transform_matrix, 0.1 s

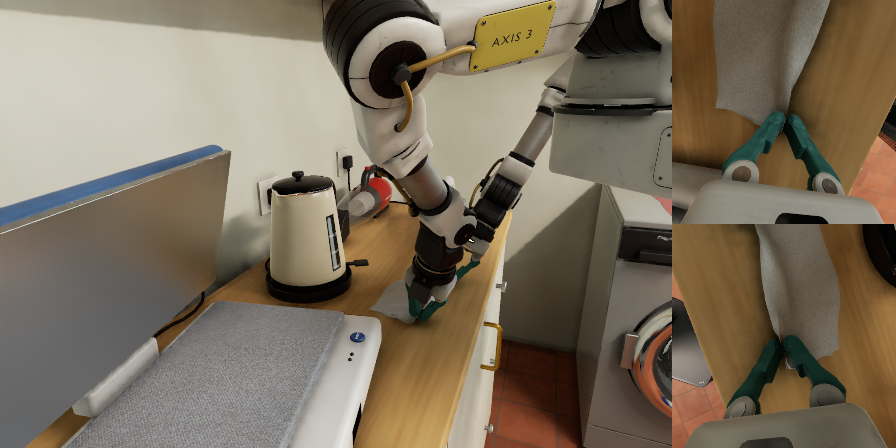R 386 160 22, -6 61 -79, 73 57 39, 2. L 287 286 20, 34 2 -94, -76 -59 -29, 1. Camera -292 627 409, 90 -30 -32, -33 -94 -5
right matrix: -0.685 0.727 -0.056 0.386 0.552 0.567 0.612 0.160 0.476 0.388 -0.789 0.022; gripper: 0.002
left matrix: 0.562 -0.755 0.338 0.287 -0.807 -0.590 0.023 0.286 0.182 -0.285 -0.941 0.020; gripper: 0.001

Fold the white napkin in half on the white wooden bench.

right gripper: 0.004
left matrix: 0.562 -0.755 0.337 0.288 -0.807 -0.590 0.023 0.286 0.182 -0.285 -0.941 0.020; gripper: 0.000
